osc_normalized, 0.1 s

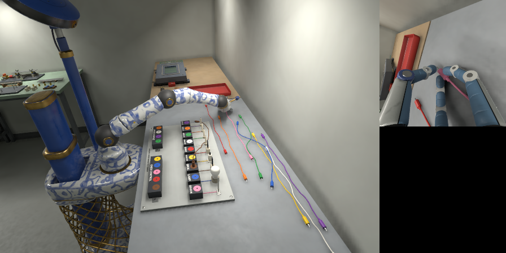R 734 398 13, 31 77 -55, -19 -52 -83, 15, tips 0 -23 147, 11 2 145, -12 1 145. Base. Camera 412 -934 702, 4 85 -52, 99 -9 -7

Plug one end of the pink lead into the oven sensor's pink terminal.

[0.000, 0.000, 0.000, 0.000, 0.000, 0.000, 0.99, 0.000, 0.000, 0.000, 0.000, 0.000, 0.000, 0.000, 0.000, 0.000, 0.000, 0.000, 0.000]
